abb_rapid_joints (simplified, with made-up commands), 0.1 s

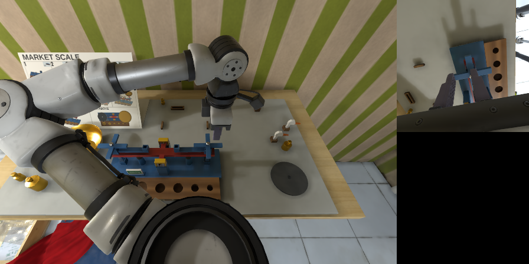R joints -62 105 70 134 66 93 14, 552 -53 196, 0 1 -100, -100 0 0, 29. Torso joints 651. Base. Head 0 52. Camera 245 0 585, 61 0 -79, 0 -100 0
MoveAbsJ [-61.5,105.3,70.5,134.4,65.9,92.9,13.7], v10, fine, tool0;
g_MoveTo 28.5;
Set_torso [651.1];
Set_base [0.0,0.0,0.0];
Set_head [-0.1,52.1];

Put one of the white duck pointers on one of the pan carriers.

MoveAbsJ [-48.6,107.8,76.7,128.4,67.9,89.8,7.6], v600, fine, tool0;
Set_base [0.0,0.1,0.0];
Set_head [-0.2,52.1];
